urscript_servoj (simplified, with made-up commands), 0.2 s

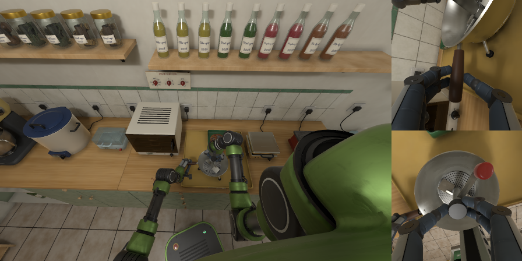R joints 21 -5 114 38 -95 114, 443 -289 1040, 0 -1 -100, -60 -80 1, 23, tips 0 -21 144, 12 17 145, -12 21 146. L joints -34 1 88 19 -68 -12, 489 -142 984, 55 -71 -44, -48 16 -87, 16, tips 0 18 145, 12 -16 146, -12 -15 146. Torso joints 824. Base. Camera 104 -30 1824, 58 -24 -78, -38 -92 0
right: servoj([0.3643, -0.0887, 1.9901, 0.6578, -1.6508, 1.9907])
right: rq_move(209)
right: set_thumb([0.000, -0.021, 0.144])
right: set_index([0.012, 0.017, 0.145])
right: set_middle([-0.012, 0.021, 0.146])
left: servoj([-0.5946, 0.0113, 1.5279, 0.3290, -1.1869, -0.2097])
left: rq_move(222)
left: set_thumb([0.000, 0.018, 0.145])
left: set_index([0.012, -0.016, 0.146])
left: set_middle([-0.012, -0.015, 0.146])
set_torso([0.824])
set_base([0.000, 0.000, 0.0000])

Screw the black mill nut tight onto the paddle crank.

right: servoj([0.2909, -0.1850, 2.0827, 0.3805, -1.3055, 2.5558])
right: rq_move(238)
right: set_thumb([0.000, 0.003, 0.133])
right: set_index([0.012, -0.001, 0.138])
right: set_middle([-0.012, -0.001, 0.137])
left: servoj([-0.5945, 0.0108, 1.5282, 0.3275, -1.1861, -0.2082])
left: rq_move(252)
left: set_thumb([0.000, 0.003, 0.139])
left: set_index([0.012, -0.003, 0.141])
left: set_middle([-0.012, -0.002, 0.141])
set_base([0.000, 0.000, 0.0002])
